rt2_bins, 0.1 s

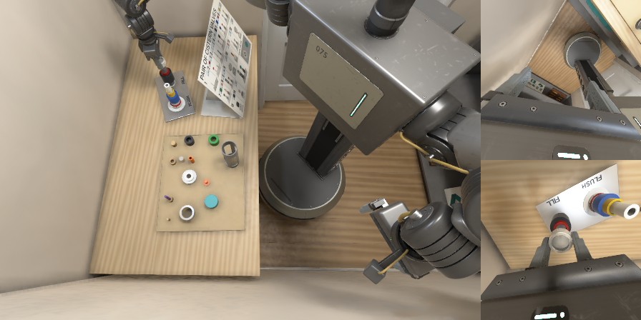R 367 -648 166, 0 0 -100, 52 85 0, 41. L 304 316 471, -11 0 -99, -23 -97 3, 110. Base. Camera 530 178 1045, -17 -29 -94, -79 62 -5

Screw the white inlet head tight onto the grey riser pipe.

0 128 128 128 128 128 83 185 128 128 128 128 128 128 0 128 128 128
